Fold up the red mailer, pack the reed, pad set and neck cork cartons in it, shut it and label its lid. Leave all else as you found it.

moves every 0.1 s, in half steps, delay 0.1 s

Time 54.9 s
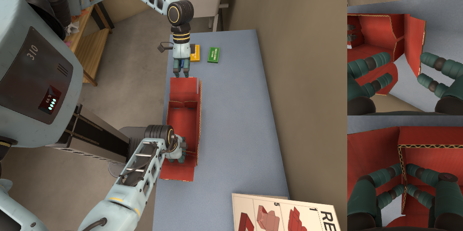C567 R482659281517599499506500600000t518493627i519507624m481507625r481493624e451562222 L488635355497588453507547588037t519527611i519473611m481473611r481527611e430577428

hold
R498502499499500502500 L499506516487500501500t500502501i500498501m500499501r500502501
R498502499500500507500 L500520546466502503500
R498500499500500510500 L500536570449500504500
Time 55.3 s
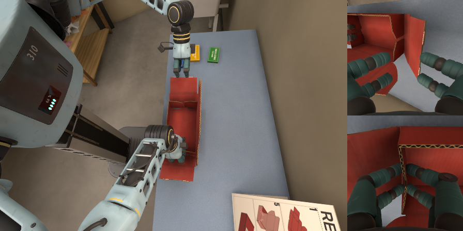C567 R482659281517599499506500600000t518493627i519507624m481507625r481493624e451562222 L488635355497588452507548587038t519527611i519473611m481473611r481527611e429577428

R500500500501500513500 L501554576442500504500t500501501i500499501m500499501r500501501
R500500500501500513500 L503566560448498501500e486526500
L502576536461498500500
L501582516471500500500
